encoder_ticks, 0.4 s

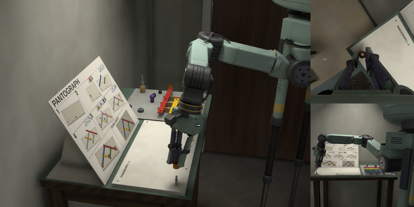R joints 40 105 -89 86 -86 80 41, 857 46 88, 28 3 -96, 9 -100 0, 17. Torso joints 618. Base. Camera 1481 759 706, -55 -72 -42, -79 61 0
2503,3242,1032,3023,1074,2953,2520,17,618,0,0,2048

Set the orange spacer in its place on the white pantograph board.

2492,3228,1017,3023,1055,2933,2539,0,618,0,0,2048
